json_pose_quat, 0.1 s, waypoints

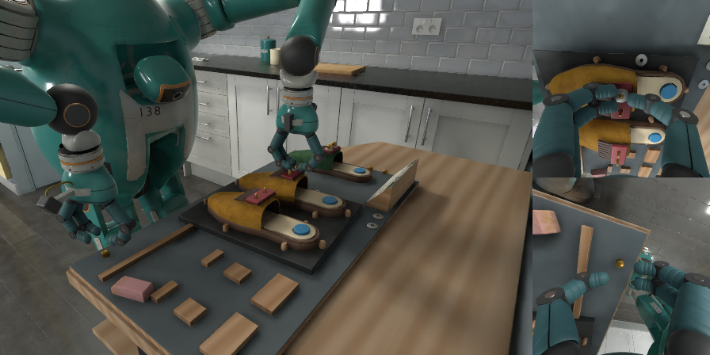R 263 -261 840, -4 1 -100, -95 -31 3, 30, tips 0 -24 129, 12 23 130, -12 23 130. L 438 94 893, -1 3 -100, 100 4 -1, 11, tips 0 16 130, 12 -14 131, -12 -11 130. Base. Camera 778 -489 1192, -53 73 -43, 81 58 0
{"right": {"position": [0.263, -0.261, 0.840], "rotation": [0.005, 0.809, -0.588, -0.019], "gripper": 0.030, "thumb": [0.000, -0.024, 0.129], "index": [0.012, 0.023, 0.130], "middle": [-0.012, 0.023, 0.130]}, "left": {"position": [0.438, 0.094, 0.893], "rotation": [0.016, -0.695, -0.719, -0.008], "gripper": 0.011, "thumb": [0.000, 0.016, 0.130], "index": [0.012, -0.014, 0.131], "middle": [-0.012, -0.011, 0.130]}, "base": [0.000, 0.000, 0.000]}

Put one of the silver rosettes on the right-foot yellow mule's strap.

{"right": {"position": [0.263, -0.261, 0.841], "rotation": [0.006, 0.808, -0.588, -0.019], "thumb": [0.000, -0.023, 0.129]}, "left": {"gripper": 0.016, "thumb": [0.000, 0.019, 0.130], "index": [0.012, -0.017, 0.131], "middle": [-0.012, -0.014, 0.130]}}
